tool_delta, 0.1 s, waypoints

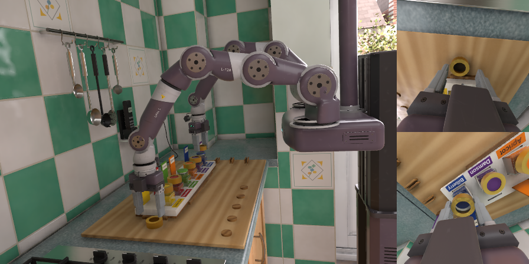R -18 313 1352, 0 100 -1, -64 -1 -77, 51. L -185 381 853, -1 100 0, -92 -1 39, 66. Base. Camera 443, -2 18 98, 100 10 0

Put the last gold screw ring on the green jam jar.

R496497504501499495490 L500500500500500500500 B500500500
